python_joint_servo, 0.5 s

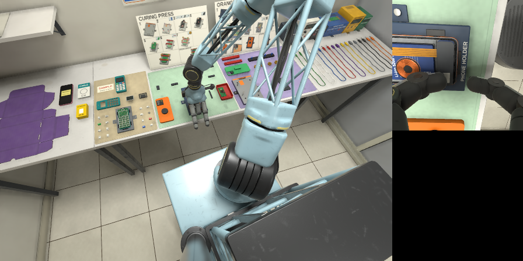R joints 44 41 47 134 -63 32 -119, 505 -34 39, -2 0 -100, -99 13 2, 26, tips 0 -27 162, 30 124 157, 0 23 160, -30 124 157. Torso joints 501. Base. Camera -2 178 830, 42 -18 -89, -39 -92 0
arm.servo_j([0.776, 0.709, 0.814, 2.347, -1.095, 0.567, -2.079])
arm.gripper.move(0.026)
arm.move_thumb(0.000, -0.027, 0.162)
arm.move_index(0.030, 0.124, 0.157)
arm.move_middle(0.000, 0.023, 0.160)
arm.move_ring(-0.030, 0.124, 0.157)
torso.move(0.501)
base.move(0.000, 0.000, 0.000)

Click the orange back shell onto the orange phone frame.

arm.servo_j([0.566, 0.761, 0.837, 2.251, -1.069, 0.621, -1.928])
arm.gripper.move(0.025)
arm.move_thumb(0.000, -0.025, 0.159)
torso.move(0.502)
